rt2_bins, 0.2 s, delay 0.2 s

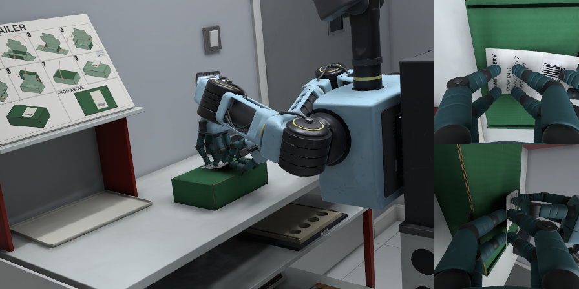R 481 -40 950, 88 -3 -47, 47 -1 88, 0, tips 18 -6 131, 19 7 132, -19 6 131, -19 -7 131. L 559 -40 942, 3 0 -100, -100 3 -3, 14, tips 19 15 131, 19 -15 131, -19 -15 131, -19 15 131. Base. Camera -554 1180 1412, 65 -72 -25, -76 -65 -11

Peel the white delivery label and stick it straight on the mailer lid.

0 128 128 128 128 128 128 255 128 128 128 128 128 128 128 128 128 128 128 128 128 128 127 128 128 128 224 128 128 128 128 128 128 128 128 128 128 128 128 128 128 128
